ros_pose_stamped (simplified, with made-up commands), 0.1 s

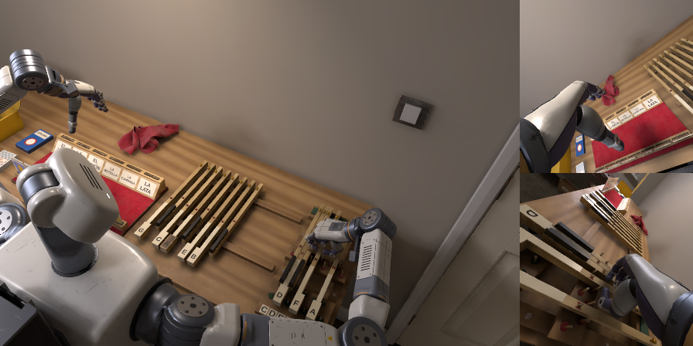R 532 -352 54, 2 9 -100, 1 100 9, 5, tips 17 33 106, 18 62 109, 6 43 69, -10 41 61, -22 40 56. L 420 343 330, 0 0 -100, -100 0 0, 96, tips 15 12 123, 21 -106 124, 4 -106 125, -13 -107 122, -28 -104 102. Base. Camera -186 -459 1031, 65 29 -70, 46 -89 6
right_pose: {position: {x: 0.5325, y: -0.3521, z: 0.0535}, orientation: {x: 0.003, y: 0.999, z: 0.044, w: 0.010}}
right_gripper: {position: 0.0050}
right_thumb: {thumb_x: 0.0169, thumb_y: 0.0325, thumb_z: 0.1062}
right_index: {index_x: 0.0177, index_y: 0.0618, index_z: 0.1087}
right_middle: {middle_x: 0.0062, middle_y: 0.0433, middle_z: 0.0692}
right_ring: {ring_x: -0.0097, ring_y: 0.0408, ring_z: 0.0613}
right_little: {little_x: -0.0216, little_y: 0.0401, little_z: 0.0557}
left_pose: {position: {x: 0.4198, y: 0.3426, z: 0.3301}, orientation: {x: 0.707, y: -0.707, z: 0.000, w: 0.001}}
left_gripper: {position: 0.0960}
left_thumb: {thumb_x: 0.0151, thumb_y: 0.0120, thumb_z: 0.1231}
left_index: {index_x: 0.0211, index_y: -0.1057, index_z: 0.1242}
left_middle: {middle_x: 0.0040, middle_y: -0.1062, middle_z: 0.1253}
left_ring: {ring_x: -0.0125, ring_y: -0.1069, ring_z: 0.1216}
left_little: {little_x: -0.0281, little_y: -0.1044, little_z: 0.1022}
base: {forward: 0.0000, left: 0.0000, turn_left: 0.000}

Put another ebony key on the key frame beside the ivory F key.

right_pose: {position: {x: 0.5327, y: -0.3499, z: 0.0595}, orientation: {x: 0.003, y: 0.999, z: 0.044, w: 0.010}}
right_gripper: {position: 0.0049}
right_thumb: {thumb_x: 0.0168, thumb_y: 0.0324, thumb_z: 0.1061}
right_index: {index_x: 0.0178, index_y: 0.0619, index_z: 0.1077}
right_middle: {middle_x: 0.0062, middle_y: 0.0432, middle_z: 0.0732}
right_ring: {ring_x: -0.0097, ring_y: 0.0408, ring_z: 0.0643}
right_little: {little_x: -0.0216, little_y: 0.0401, little_z: 0.0573}
base: {forward: 0.0000, left: 0.0002, turn_left: 0.000}
